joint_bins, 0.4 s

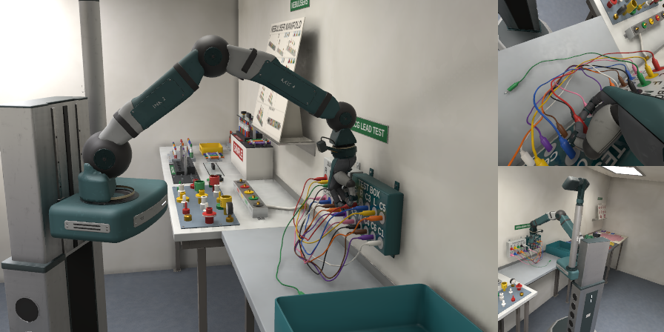R joints -21 41 79 52 -107, 634 181 184, 46 -44 -77, -41 66 -63, 1, tips 19 35 106, 19 56 107, 6 46 63. Torso joints 673. Base. Camera 652 -1091 575, -21 95 -22, 98 22 0

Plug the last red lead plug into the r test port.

128 129 126 130 127 0 128 134 125 129 123 125 128 128 128 128 128 128 128
